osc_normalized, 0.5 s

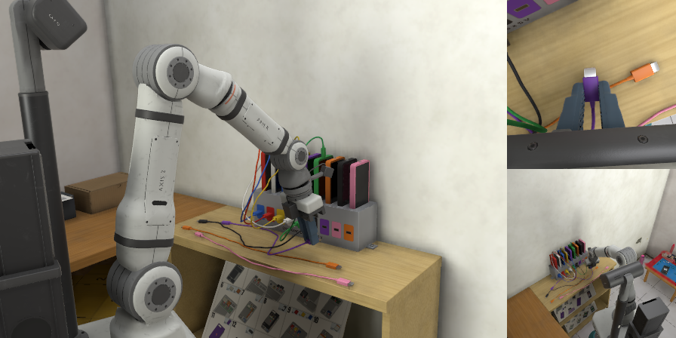R 501 88 57, 27 2 -96, 5 -100 0, 15. Camera -184 -921 532, 45 86 -24, 88 -47 -4

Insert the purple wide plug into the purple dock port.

[0.164, 0.246, 0.008, -0.012, -0.003, 0.408, 1.00]
